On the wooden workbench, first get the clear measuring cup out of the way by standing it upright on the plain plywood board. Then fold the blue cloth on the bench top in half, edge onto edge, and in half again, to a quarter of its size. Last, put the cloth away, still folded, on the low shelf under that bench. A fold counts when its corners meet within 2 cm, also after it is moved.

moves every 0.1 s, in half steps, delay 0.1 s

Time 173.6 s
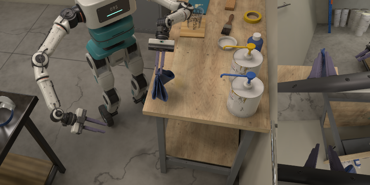C550 R419825459582558501519472594030e343748520 L497757489484548414401490513010e542752608

hold
hold
hold
hold
hold
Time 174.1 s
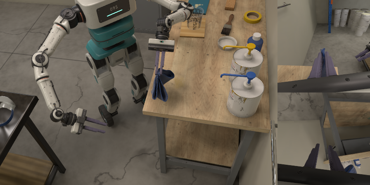C550 R419825459582557501519472594030e343748520 L497757489484548414401490513010e542752608

hold
hold
hold
hold
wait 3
L490500503
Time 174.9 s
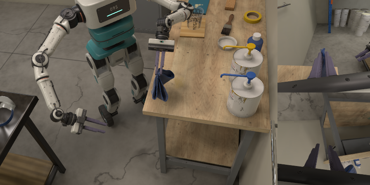C550 R419825460582557501519472594030e343748520 L497757489484548414401490513010e542752608

L477500505500498500500
L459502506498496500500
L444504510498494500500
L425506515498492500500
L413504518496492497500
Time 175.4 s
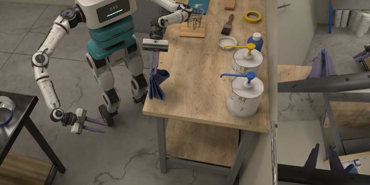C550 R419825460582558501519472594030e343748520 L486758491487547413401490510010e538755603

L404504519496490497500
L402508518498490500500
L411518517498490500500e442512453
L421532515498488500500e443516461
L434550511498488500500e443528472
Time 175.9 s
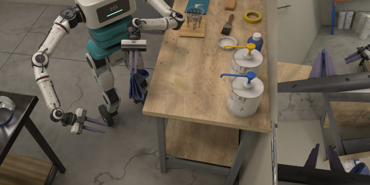C550 R419825459582558501519472594030e343748520 L463760496495545411400491502010e526758593

L447566506498488500500e446538482
L459584502498486500500e453544491
L470596500500486500500
L476602501500486500500
L480606501500486500500
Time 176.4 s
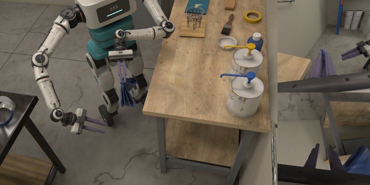C550 R419826460582558501519472594030e343748520 L449780497506544410401491489010e512768588

L478608499500486500500e452544509
L478606499502486500500e449536507
L480602499502486500500e446536508
L480596499500486500500e444536512
L482582501500488500500e450528511
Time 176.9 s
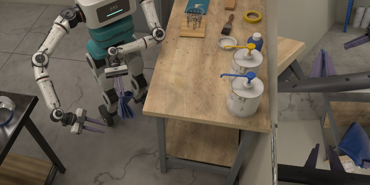C550 R419826459582558501519472594030e343748520 L443809497518544412403491476009e498781591

L486566502502492500500e458520508
L492548501502494500500e471512506
L494530501500496500500
L496514499
hold
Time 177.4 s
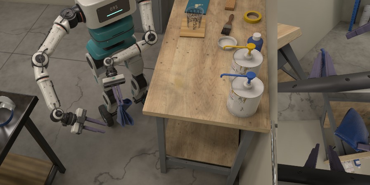C550 R419825459582558501519472594030e343748520 L440825497525544414405492469009e487786593

L502500500
hold
hold
L500500500500498500500
hold
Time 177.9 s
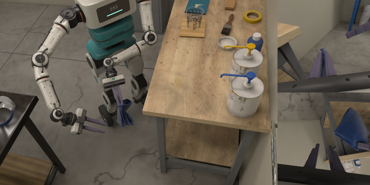C550 R419825459582557501519472594030e343748520 L440826497525544414405492469009e487786593

hold
hold
Le497510510
Le490526525
Le483534534
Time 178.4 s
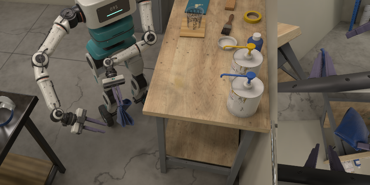C550 R419826459582558501519472594030e343748520 L440826497525544414406492468009e486787594

Le478534537
Le475532537
Le480522527
hold
hold
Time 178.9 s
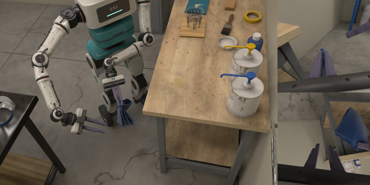C550 R419825460582557501519472594030e343748520 L440826497525544414406492468009e481795603

L500500500
hold
hold
R500502500 L500502500
R500510500e498508500 L500508500e500510502
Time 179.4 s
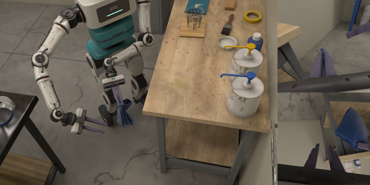C550 R419825460582557501519472594030e343748520 L440826497525544414406492468009e481795603

R500518500e498518500 L500518500e500520502
R500524500e498524500 L500526500e500528500
R500532500e498532500 L500532500e500532500
R500540500e500540500 L500538500e500538500
R500546500e502544500 L500546500e500542502
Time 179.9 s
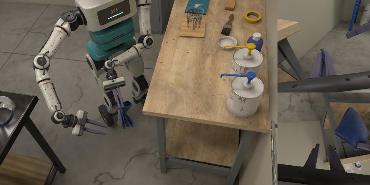C550 R419833460582558501519472594030e343756520 L440833497525544414406492468009e481803603

R500552500e504548501 L500552500e497544504
R500550500e502546500 L500550500e498542502
R502542500e500542500 L500542500e500542500
R500542500e498542500 L500540500e500542500
R500542500e498542500 L502542500e500542502
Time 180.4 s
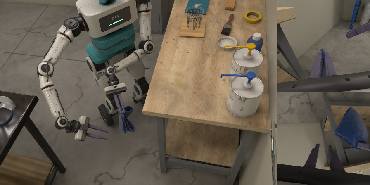C550 R420845460582558501519472594030e344767520 L440845497525544414406492468009e480813603

R500542500e500542500 L502542500e500542502
R500538500e498540500 L500540500e500540500
R500540500e498540500 L500540500e500540500
R500538498e498538500 L500538500e500540500
R500542500e500540500 L500540502e500542500
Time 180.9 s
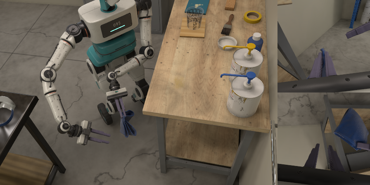C550 R419856460582558501519472594030e343778520 L440857497525544414406492468009e480824603

R500544500e500542500 L500544500e500542500
R500542500e498542500 L500542500e500542500
R500542500e498542502 L500540500e500542502
R500540500e498540502 L500540500e500542502
R500542500e498540500 L500542500e500542500
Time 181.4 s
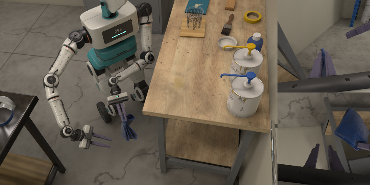C550 R419869460582558501519472594030e344792520 L440869497525544414406492468009e480839603

R500542500e498542500 L500542500e500542500
R500542500e498542500 L500542500e500542500
R500544500e500544500 L500544500e500542502
R500542500e500542500 L500542500e500542502
R500542500e500542500 L500542500e500542502
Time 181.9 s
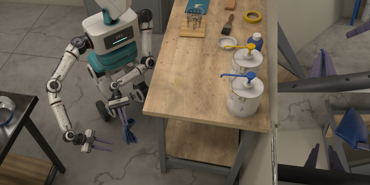C550 R419880459582558501519472594030e344802520 L440880497525544414406492468009e480848603

R500542500e500542500 L500542500e500542500
R500542500e498540500 L500540500e500542500
R500542500e498542500 L500540500e500542500
R500540500e498542502 L500540500e500542500
R500540500e498540502 L500540500e500542500
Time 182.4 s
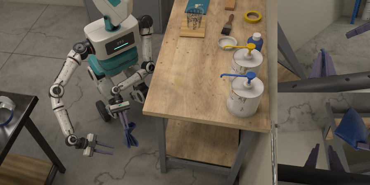C550 R419891460582557501519472594030e344813520 L440892497525544414406492468009e480860603

R500534500e496536501 L500534502e502542500
R500528500e494530501 L500528500e502536498
R500520500e498522502 L502520500e500524500
R500512500 L500510500e500512500
R500504500 Le500504500
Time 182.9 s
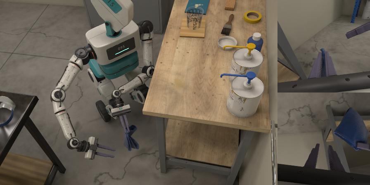C550 R420900460582557501519472594030e343823520 L440900497525544414406492468009e481870603

hold
hold
hold
hold
hold
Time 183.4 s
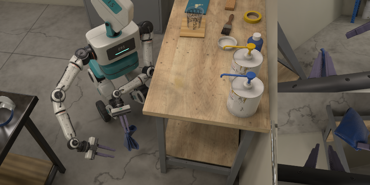C550 R420900460582558501519472594030e343823520 L440901497525544414406492468009e481870603

hold
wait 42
L513506506500494500500
L529512512500490500500
L551522522500484500500
L572530531500476502500
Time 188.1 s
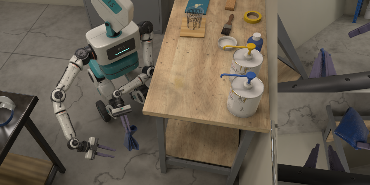C550 R420900460582557501519472594030e343823520 L443902498528544415407492465009e481871604

L589536539500470500500e520514527
L601542543500466500500e523512525
L608540538500466500500
L609538532500470500500
L610530522498474502500
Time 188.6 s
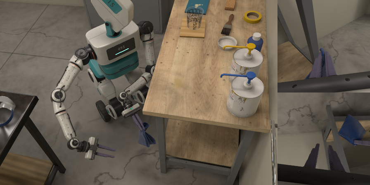C550 R420900460582557501519472594030e343823520 L468912508549544425419491442009e487875611

L609524512498478502500e540500514
L611520502498482502500e545494509
L611518498498484502500e543492508
L603520499497486504500e539492510
L591526501497488504500
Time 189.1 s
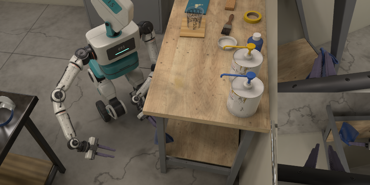C550 R420900460582557501519472594030e343823520 L501920510563544435433488427009e500875616

L576536507497490504500
L559546514495494503500
L541554524
L534560533498498502500
L531560541497498504500
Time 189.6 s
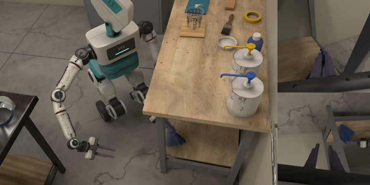C550 R420900460582558501519472594030e343823520 L518930513565543438437484424009e504875619

L534558545
L538556548498500502500e522502531
L541554550498500502500
L541552550
L539554550
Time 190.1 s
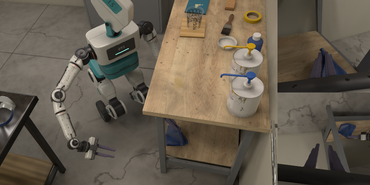C550 R420900460582558501519472594030e343823520 L528946526564543437438481424009e508877628

L541554550498498502500
L539552552
L540548548500500502500
L534546543500500502500
L529536537
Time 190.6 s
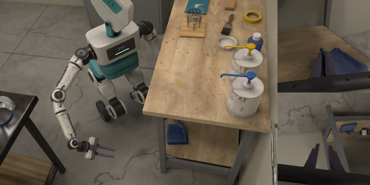C550 R420900460582558501519472594030e343823520 L539960539564543436438480424009e509878634

L522526529
L516518518
L508510511
L503504505
hold
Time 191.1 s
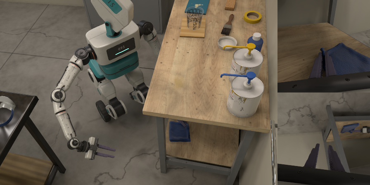C550 R420900460582557501519472594030e343823520 L544967546564543436438480424009e509879635

hold
hold
L500500500500500500508
hold
hold
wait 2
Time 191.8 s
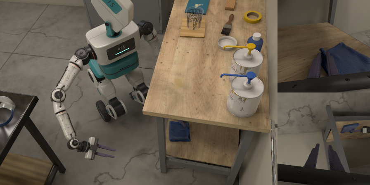C550 R420900460582557501519472594030e343823520 L545967547564543436438480424017e509879635

hold
L500500500500500502506
L501498504
L507494509500500498507
L512488512498500498500
L513472510493500493500
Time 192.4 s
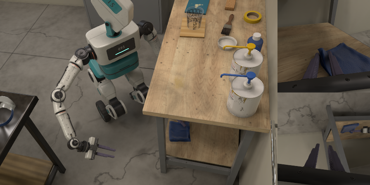C550 R420900460582557501519472594030e343823520 L545966548564543436438480424030e510879637

L511452506488500484500e514494512
L504436503483500479500
L497426504479500475500
L493434507481500475500
L493448507484500482500
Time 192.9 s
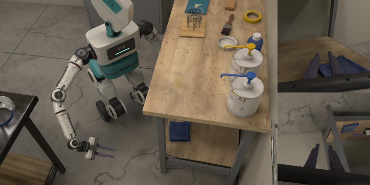C550 R420900460582557501519472594030e343823520 L547951550569523432435480427030e513878641

L495468505490500488500
L498488502
hold
hold
L493496495502498502500
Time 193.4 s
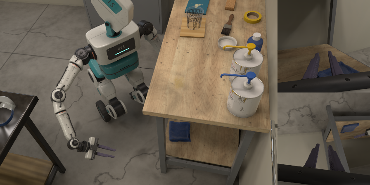C550 R420900460582557501519472594030e343823520 L546945550571514430433480428030e513878642

L483492492503494505500
L469488488505490507500
L458484482506488511500
L453480477506486513500e488504482
L451480479508484513500e492500469
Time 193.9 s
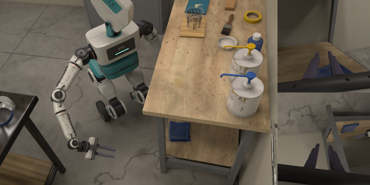C550 R420900460582557501519472594030e343823520 L538942547575522437441479422030e511879642

L451480479508486511500e482504471
L454480479506488511500e471508480
L466486485505490509500
L477492491503492505500
L490496497502496502500
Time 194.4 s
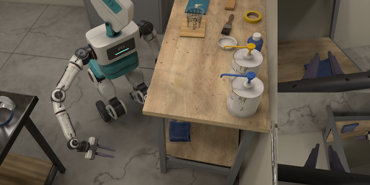C550 R420900460582557501519472594030e343823520 L527937542579533448452479415030e506880636

hold
hold
hold
hold
hold
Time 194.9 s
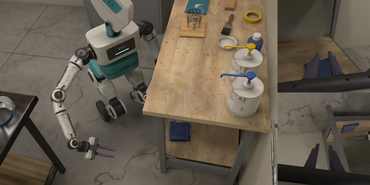C550 R420900460582557501519472594030e343823520 L526937542579534449453479414030e505880635

hold
hold
hold
hold
hold
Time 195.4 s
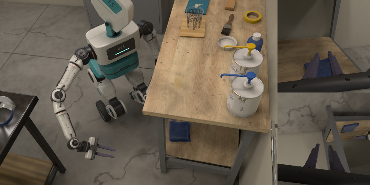C550 R420900460582557501519472594030e343823520 L526937542579534449453479414030e505880635

done
